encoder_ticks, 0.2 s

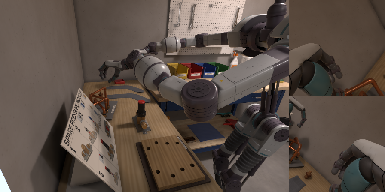R joints 80 71 -79 76 -26 30 99, 802 -509 1103, 48 28 -83, 64 53 55, 23, tips 22 37 153, 34 80 154, 9 80 155. L joints 74 22 -66 87 14 -53 57, 893 -64 1093, 47 -14 -87, -85 21 -49, 24, tips 21 -36 153, 34 -80 155, 9 -80 154. Torso joints 552. Base. Camera 585 861 1394, 7 -91 -40, -100 -9 3
2962,2856,1145,2918,1757,2392,3173,23,22,37,153,34,80,154,9,80,155,2885,2297,1292,3033,2204,1440,2694,24,21,-36,153,34,-80,155,9,-80,154,552,0,0,2048

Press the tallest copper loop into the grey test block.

2962,2855,1144,2916,1757,2392,3174,23,21,36,153,34,80,154,9,79,155,2889,2307,1295,3056,2216,1421,2690,24,21,-36,153,34,-80,155,9,-80,154,552,0,0,2048
